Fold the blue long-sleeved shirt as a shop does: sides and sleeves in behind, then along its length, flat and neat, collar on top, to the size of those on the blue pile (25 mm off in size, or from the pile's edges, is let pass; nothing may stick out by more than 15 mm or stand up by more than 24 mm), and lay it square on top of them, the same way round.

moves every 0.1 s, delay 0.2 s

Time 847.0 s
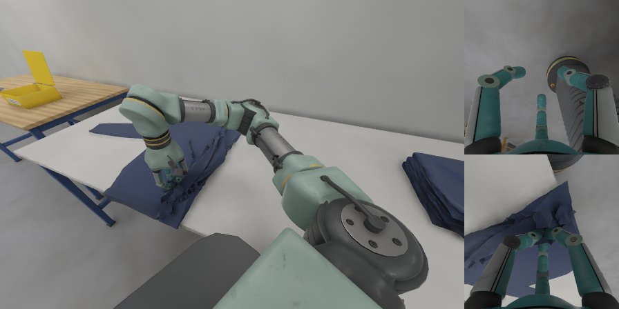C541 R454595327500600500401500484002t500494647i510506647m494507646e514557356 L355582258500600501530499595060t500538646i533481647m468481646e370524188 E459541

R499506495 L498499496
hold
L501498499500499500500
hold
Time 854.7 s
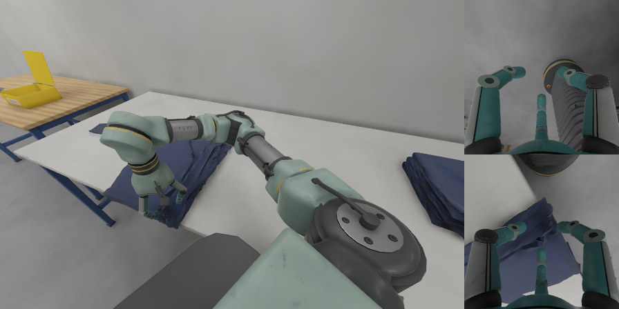C541 R450600314500600500401500486058t500463646i532519646m468518647e504562353 L353582256500600501520499598060t500538646i533481647m468481646e370525187 E459541

R507478501
R506482501
R504487501
R503491501
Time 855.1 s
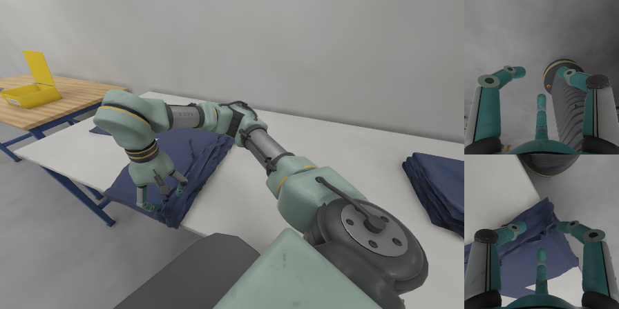C541 R452591314500600500401500486058t500463646i532519646m468518647e505556353 L353582256500600501520499598060t500538646i533481647m468481646e370525187 E459541

R502495500
hold
hold
hold
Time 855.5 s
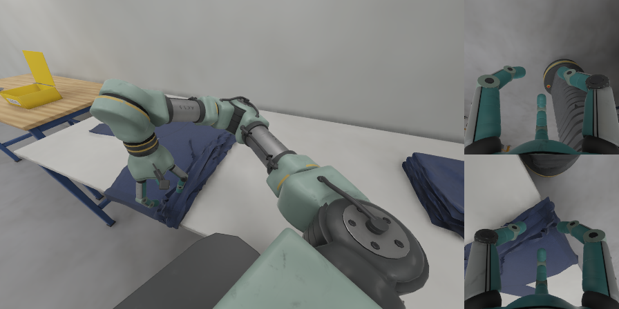C541 R453588314500600500401500486058t500463646i532519646m468518647e506553354 L353582256500600501520499598060t500538646i533481647m468481646e370525187 E459541

R500499498500499501500 L501498498500499500500
R499499496500497501500 L499498497500497500500
R496499493500493500500 L496498494500494500500
R494499489500489500500 L493499491500491501500
R491498486500485500500 L490499488500488501500
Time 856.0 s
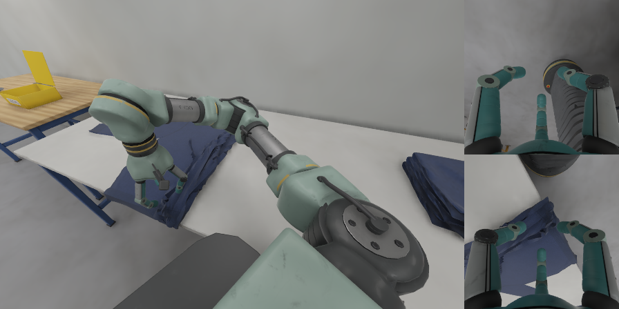C541 R453588314499600500401499484058t500463646i532519646m468518647e505553353 L352582255501600501519499598060t500538646i533481647m468481646e370525186 E459541

R489498482500483500500 L488499486500486500500
R486498480500480500500 L486499484499484500500
R485499478500478500500 L485499483499482500500
R484499477500477500500 L484499482500481500500
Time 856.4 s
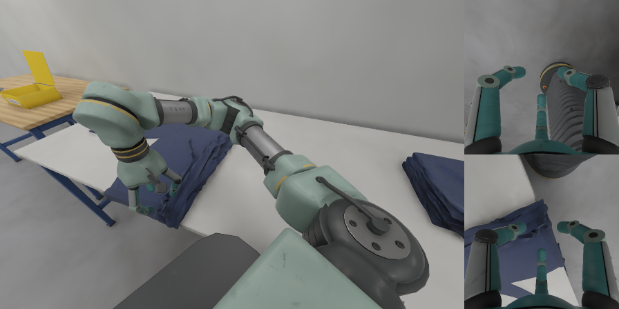C541 R449588309500600500405500468058t500463646i532519646m468518647e501552352 L349583252500600501505499600060t500538646i533481647m468481646e370526184 E459541

R484498476500476501500 L483499481500481500500
R484498476500476501500 L483499481500481501500
R484498476500476501500e476497485 L483499480499481501500
R484499476500476500500 L483499481500480501500
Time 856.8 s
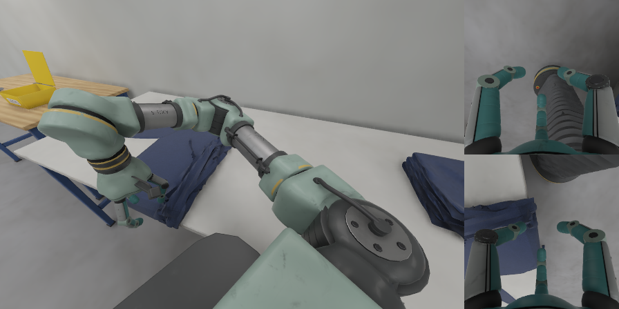C541 R444588301500600500417500444058t500463646i532519646m468518647e493550348 L343583246500600501484499599060t500538646i533481647m468481646e370527181 E459541

R484499477500476500500 L483499481500480500500
R484498476500476500500 L483499481500480500500
R484498476500476500500 L484499481500481500500
R484498476500476501500 L484499481500481500500
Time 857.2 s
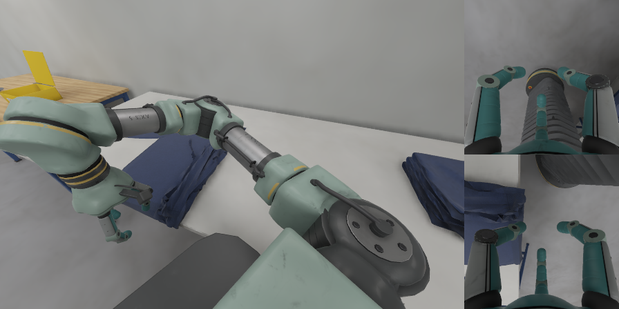C541 R438588294500600500435500424058t500463646i532519646m468518647e486548343 L337583240500600501462499593060t500538646i533481647m468481646e370529177 E459541

R484498476500476501500 L483499481500481500500
R484498476500476501500 L483499481499480500500
R484499476500476500500 L483499481499480501500
R483499476500476500500 L483500481499480501500
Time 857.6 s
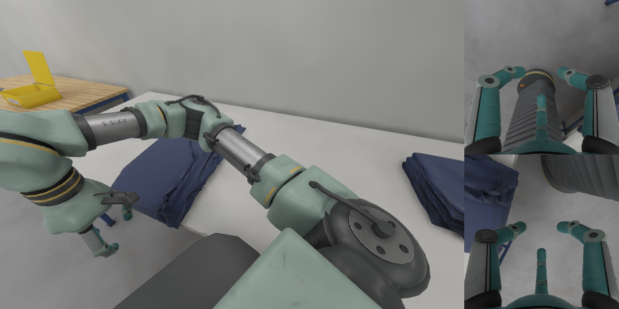C541 R432587286500600500458500409058t500463646i532519646m468518647e479546337 L331583234500600501443500582060t500538646i533481647m468481646e371530175 E459541

R484498477500477500500 L483500481500481501500
R484498476500477500500 L483499481500481500500
R484498477500476501500 L484499481500481500500
R484498476500476501500 L484499481500481500500
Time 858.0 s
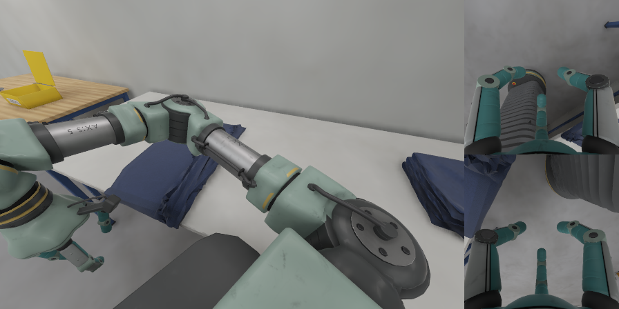C541 R426587278500600500484500401058t500463646i532519646m468518647e472543331 L325584227500600500426500568060t500538646i533481647m468481646e371531174 E459541

R484498477500476501500 L484499481500481500500
R485499478500478500500 L484499482500481500500
R486499479500479500500 L486499484499483501500
R488498482500482500500 L488499486499485501500
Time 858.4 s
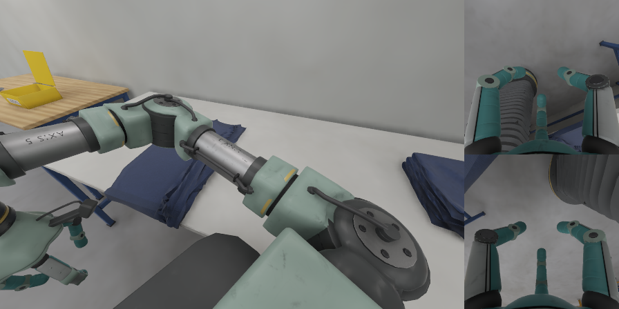C541 R421587271500600500511500401058t500463646i532519646m468518647e467540324 L319584221500600500413500550060t500538646i533481647m468481646e371532173 E459541

R490498484500485501500 L490498488499488501500
R493498489500489501500 L493498491500491500500
R496499492500492501500 L496498494500494500500
L499498497500496500500
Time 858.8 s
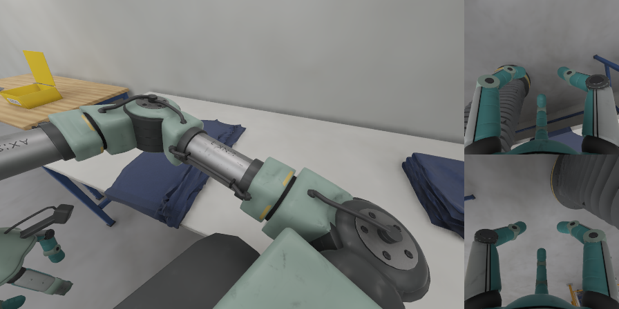C541 R417587264500600500531500405058t500463646i532519646m468518647e464538317 L315585217500600500406500535060t500538646i533481647m468481646e371533173 E459541

hold
hold
hold
B500501499
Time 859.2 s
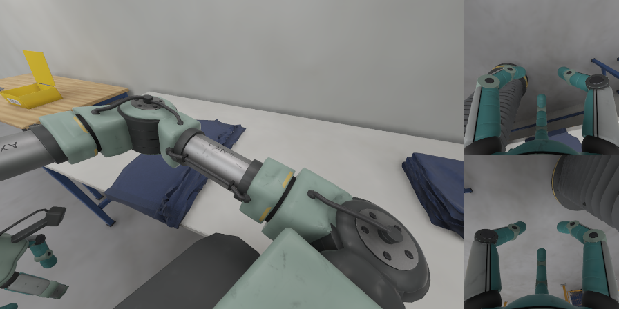C541 R415587264499600500536501407058t500463646i532518646m468518647e462537316 L313584216500600500405500530060t500538646i533481647m468481646e370533174 E459541

B500503496
B500507492
L501499499 B500510488
B500514483
B500518478
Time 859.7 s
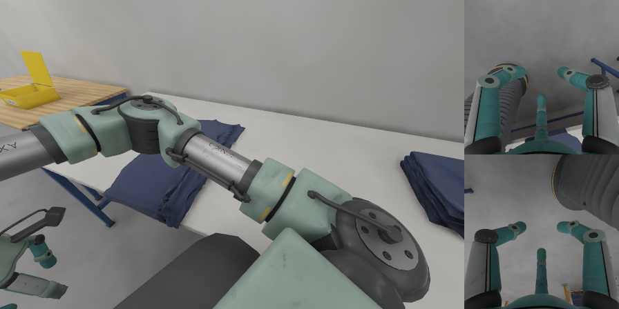C541 R415587264499600500536501407058t500463646i532519646m468518647e461537315 L313584216500600499405500531060t500538646i533481647m468481646e369533174 E459541

B500522474
B500525470
B501528466
B501531462
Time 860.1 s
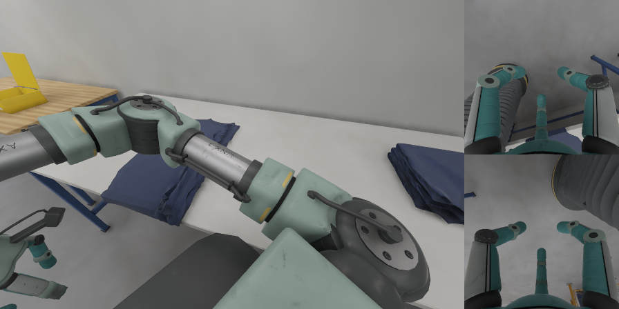C541 R410588262499600500535501406058t500463646i532518646m468518647e457538314 L307585215500600500405500531060t500538646i533481647m468481646e364533173 E459541

B501535459
B501538455
B502541451
B502544447
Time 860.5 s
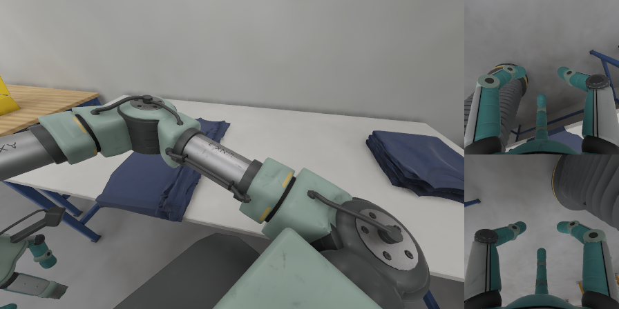C541 R417587267499600500534501406058t500463646i532519646m468518647e465537318 L314584222500600499405500533060t500538646i533481647m468481646e370532179 E459541

B502546444
B502549441
B502551438
B502554435
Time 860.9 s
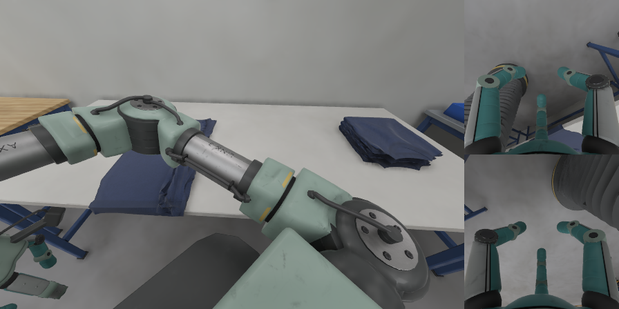C541 R414587261499600500534501406058t500463646i532518646m468518647e462538312 L311585215500600500405500532060t500538646i533481647m468481646e368533173 E459541

B503556432
B503558430
B503560428
B503561426
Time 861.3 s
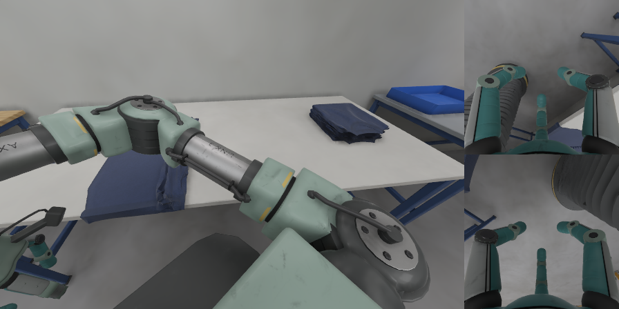C541 R413585258499600500534501406058t500463646i532519646m468518647e460535309 L310582212500600500405500532060t500538646i533481647m468481646e366530170 E459541

B504563424
B504564423
B504565422
B504565421
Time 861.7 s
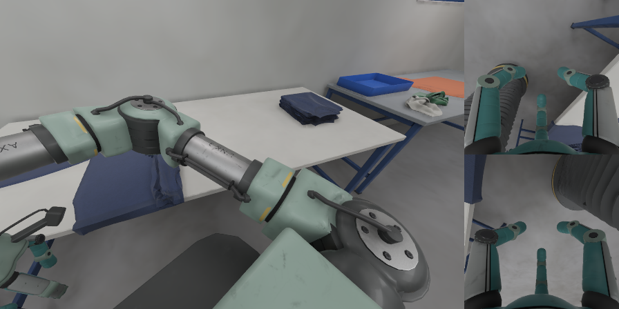C542 R417585265499600500534501406058t500463646i532519646m468518647e464536316 L313583219500600500405500532060t500538646i533481647m468481646e370531177 E459541

B504566420
B504567419
B504567419
B504567419
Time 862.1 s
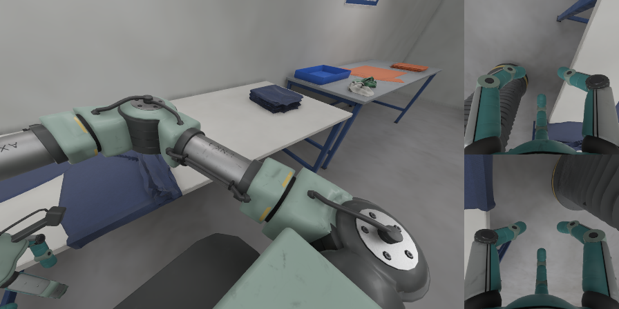C541 R413588263499600500533501406058t500463646i532519646m468518647e462539314 L310585218500600500406500533060t500538646i533481647m468481646e365534175 E459541

B505567419
B505567419
B504566420
B504565422
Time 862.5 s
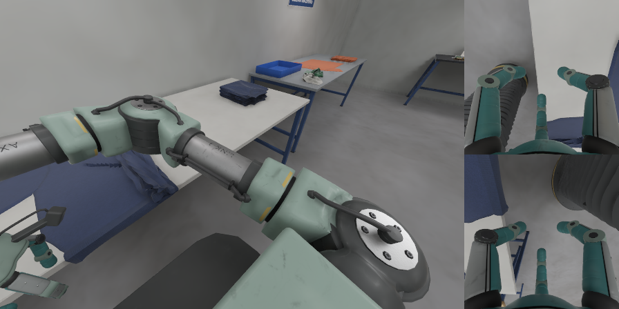C541 R414588261499600500534501406058t500463646i532519646m468518647e462538313 L311585215500600500405500532060t500538646i533481647m468481646e367533174 E459541

B504564423
B504563424
B503562425
B503560427
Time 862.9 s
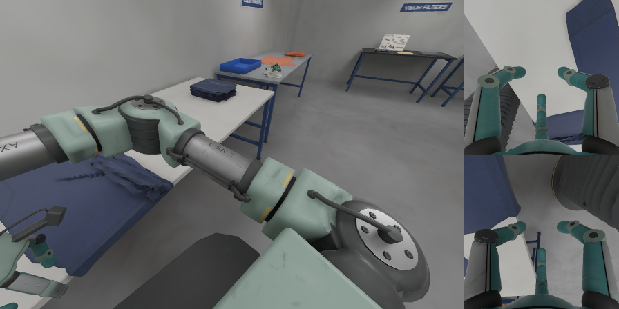C541 R413588263499600500534501406058t500463646i532519646m468518647e461538315 L310585218500600500405500533060t500538646i533481647m468481646e366533176 E459541

B503558430
B503557432
B503555434
B502552437
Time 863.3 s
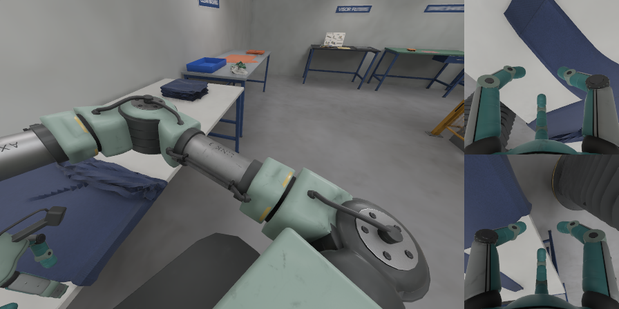C542 R417586268499600500533501406058t500463646i532519646m468518647e466537319 L314584223500600500406500533060t500538646i533481647m468481646e370532181 E459541

B502549440
R502498500 B502547443
B502545446
B501542450
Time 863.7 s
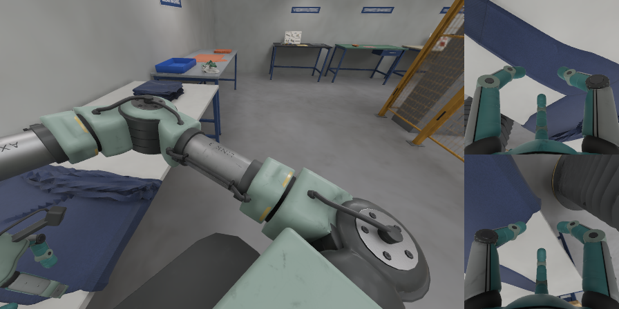C541 R418586267499600500535501406058t500463646i532518646m468518647e465537319 L315584221500600499405500532060t500538646i533481647m468481646e372532179 E459541

B501539453
B501536457
B501532461
B501529465
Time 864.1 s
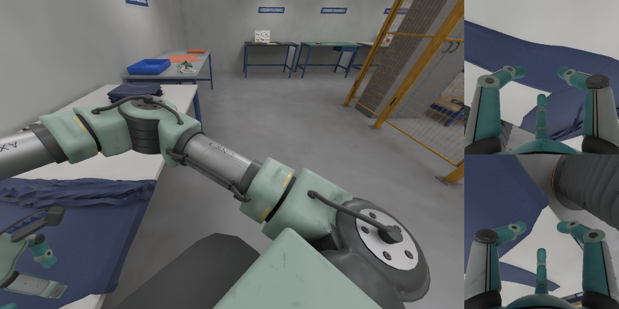C541 R416589263499600500535501406058t500463646i532519646m468518647e464539314 L313586216500600499405500532060t500538646i533481647m468481646e370534174 E459541

B501526469
B500523473
B500519477
B500515481
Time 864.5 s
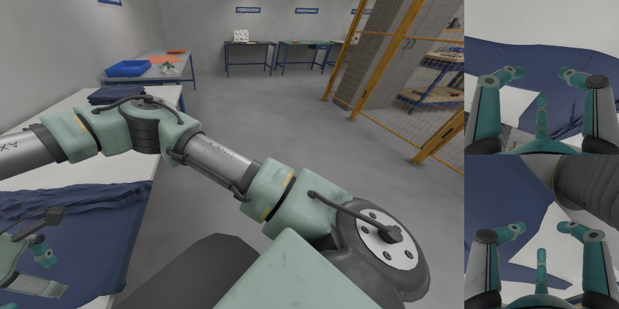C541 R415588261499600500535501406058t500463646i532519646m468518647e462539312 L312586214500600499405500532060t500538646i533481647m468481646e369534172 E459541

B500511486
B500508491
B500504495
hold
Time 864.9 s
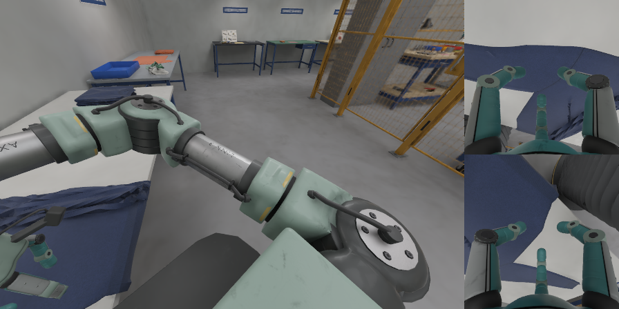C541 R415587264499600500535501406058t500463646i532518646m468518647e463537316 L313584218500600500405500532060t500538646i533481647m468481646e369532176 E459541

hold
hold
hold
hold
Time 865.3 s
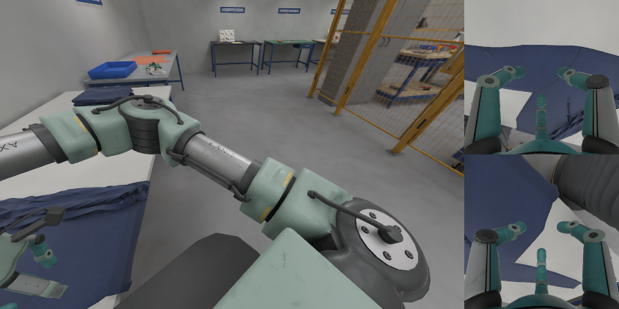C542 R416587263499600500535501406058t500463646i532519646m468518647e463537315 L314584216500600499405500531060t500538646i533481647m468481646e371532174 E459541

E506500
E526501
E555501
E588502
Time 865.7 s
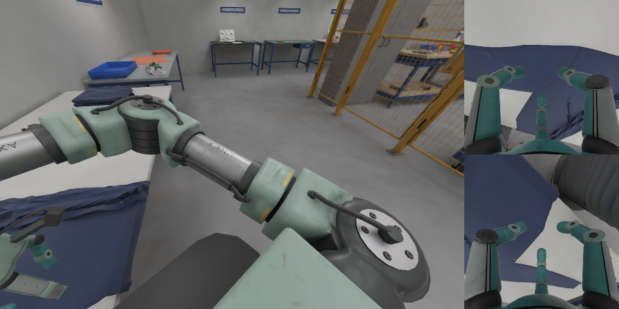C542 R416587263499600500535501406058t500463646i532519646m468518647e463537315 L313584216500600500405500531060t500538646i533481647m468481646e370532174 E460541

E618503
E642503
E656504
E661504
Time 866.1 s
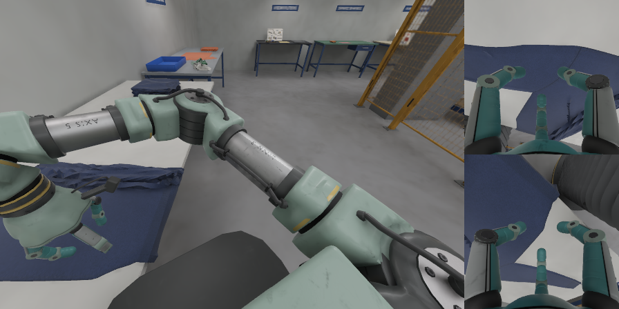C541 R428586283499600500513501401058t500463646i532518646m468518647e486537322 L317584260500600500415500552060t500538646i533481647m468481646e363532207 E477541

E656504
E641503
E616503
E584502
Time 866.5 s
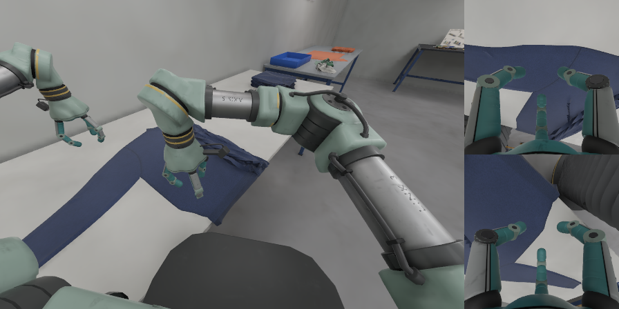C543 R470589316500600501451501413058t500463646i532518646m468518647e540539313 L368586364500600500462500593060t500538646i533481647m468481646e373535293 E515542

E549501
hold
hold
hold
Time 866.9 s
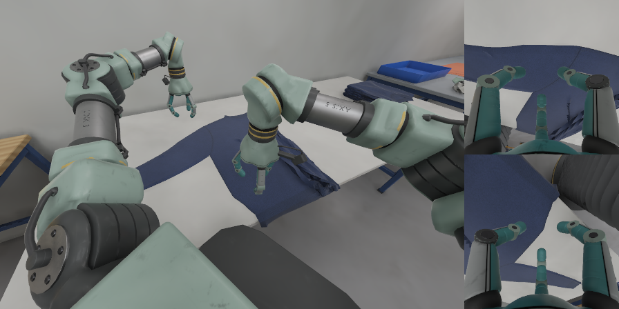C544 R515586317500600501416501446058t500463646i532518646m468518647e576537282 L448584408500600500510500599060t500538646i533481647m468481646e419532343 E539543

hold
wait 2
R501499498501499500500t500504500i497498500m503498500
R501499497t500505499i493496499m507496498 Lt500495499i493504498m506504498
R503499495503497501500t500502500i498499500m503499500 L501499499t500498500i498501500m502501500
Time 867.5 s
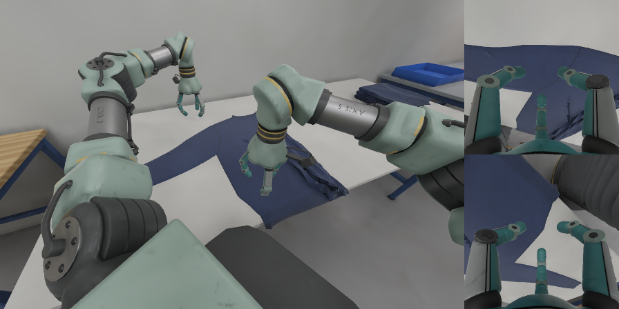C543 R517587314500600501414501449058t500463646i532518646m468518647e576537276 L454584407500600500515500599060t500538646i533481647m468481646e422532344 E541543

R504499494504495502500t500506499i493496498m507496498 L501500499t500494499i492505498m508504498
R505499492506493503500t500513497i485491495m515491495 L501500499t500500501i501499501m498499501
R506499491506492504500t500502500i496498500m503498500 L501501499m498499501
R507499489508490505500t500495501i505503502m494503502 L502502500
